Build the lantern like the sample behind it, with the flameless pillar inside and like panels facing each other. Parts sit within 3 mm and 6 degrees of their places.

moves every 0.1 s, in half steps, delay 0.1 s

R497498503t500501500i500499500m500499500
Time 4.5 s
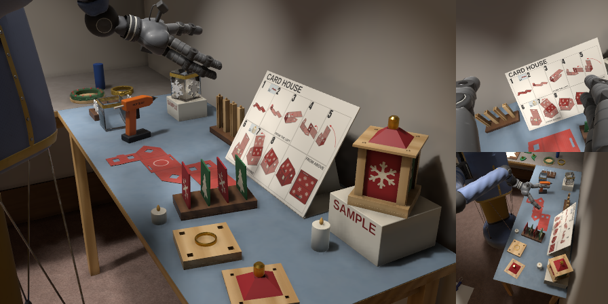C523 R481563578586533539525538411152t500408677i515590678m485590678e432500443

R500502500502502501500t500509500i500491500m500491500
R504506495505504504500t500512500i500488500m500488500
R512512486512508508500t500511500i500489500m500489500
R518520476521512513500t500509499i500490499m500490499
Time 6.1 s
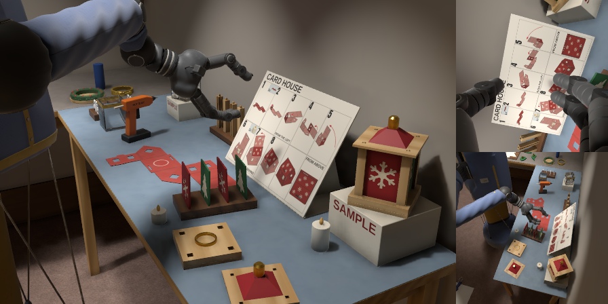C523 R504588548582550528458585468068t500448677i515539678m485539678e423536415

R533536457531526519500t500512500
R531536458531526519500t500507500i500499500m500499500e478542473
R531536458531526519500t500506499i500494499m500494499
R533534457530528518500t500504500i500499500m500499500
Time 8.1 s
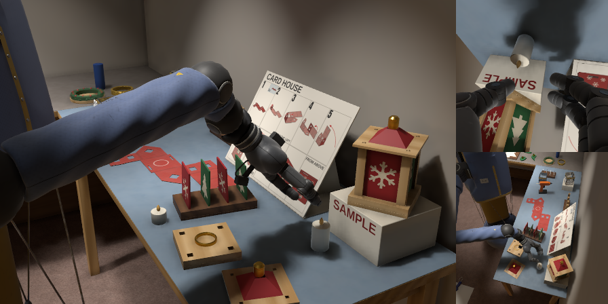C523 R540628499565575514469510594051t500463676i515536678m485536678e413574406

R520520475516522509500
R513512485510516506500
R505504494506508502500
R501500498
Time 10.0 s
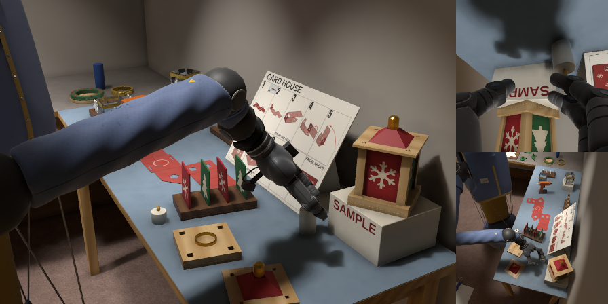C523 R542630498563576513480499598051t500463676i515536678m485536678e414575408

R484500561
R485506551501500498500
R489510533
R494508519
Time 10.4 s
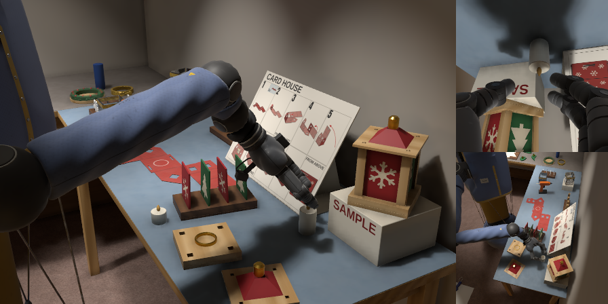C523 R539630509564576513481499598051t500463676i515536678m485536678e418576412

R496502510
hold
hold
hold
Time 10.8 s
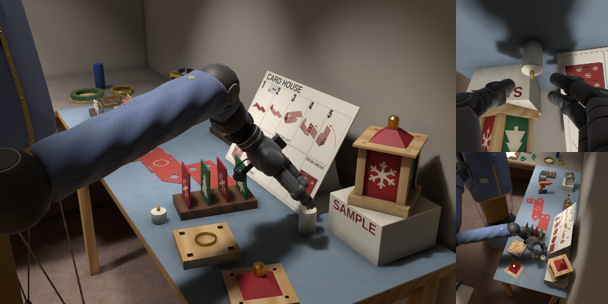C523 R539632511564576513481499598051t500463676i515536678m485536678e419577413

R500506503498500499500
R503514503
R505524504
R506528505500500497500
R505532504
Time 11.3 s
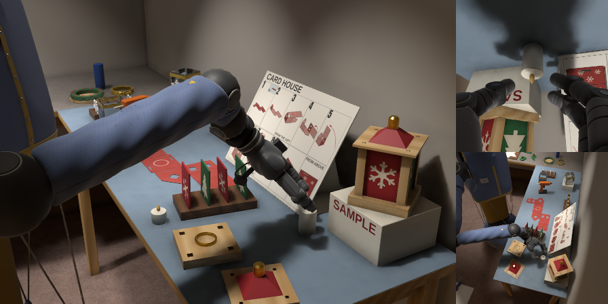C523 R539635511564576513481500598051t500463676i515536678m485536678e419579413

R505530504
R503530503
R505526504
R503520503e497508500
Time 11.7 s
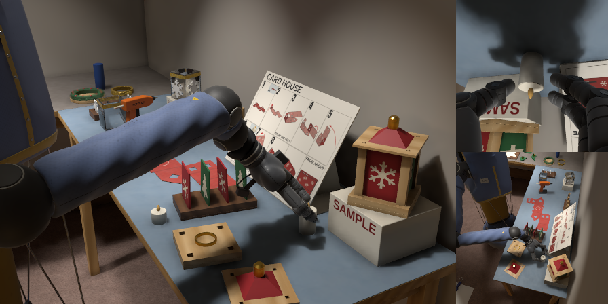C523 R541642511565575513481500598051t500463676i515536678m485536678e418584414

R500512503
hold
R499500502
hold
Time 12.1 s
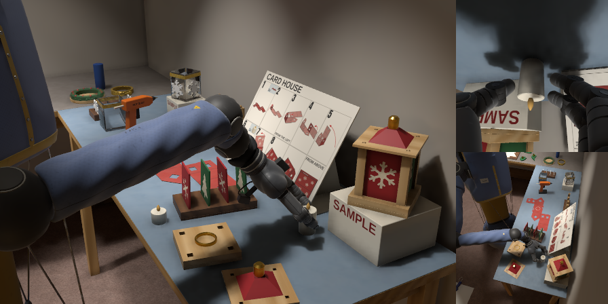C523 R541645511565575513481500598051t500463676i515536678m485536678e417585414

hold
Rt500504500i500496500m500496500
hold
Rt500504500i500496500m500496500
Rt500504500i500496500m500496500
